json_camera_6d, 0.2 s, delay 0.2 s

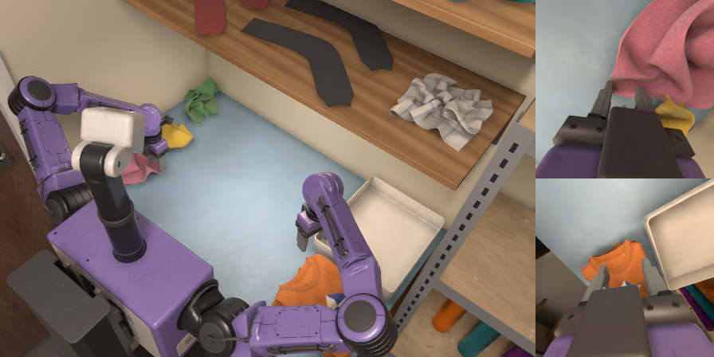R 118 161 1202, -4 65 76, 84 -39 38, 60. L -375 -52 1554, -4 65 76, -76 -51 40, 42. Base. Camera 1189, 4 -64 -76
{"right": {"position": [0.118, 0.161, 1.202], "rotation": [-0.542, -0.653, 0.529, 0.839, -0.392, 0.377], "gripper": 0.060}, "left": {"position": [-0.375, -0.052, 1.554], "rotation": [-0.648, 0.562, -0.514, -0.760, -0.515, 0.396], "gripper": 0.042}, "base": [0.000, 0.000, 0.000]}

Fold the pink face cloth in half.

{"right": {"position": [0.118, 0.161, 1.202], "rotation": [-0.542, -0.653, 0.529, 0.839, -0.391, 0.377], "gripper": 0.060}, "left": {"position": [-0.376, -0.050, 1.555], "rotation": [-0.648, 0.564, -0.512, -0.760, -0.520, 0.390], "gripper": 0.039}, "base": [0.000, 0.000, -0.001]}
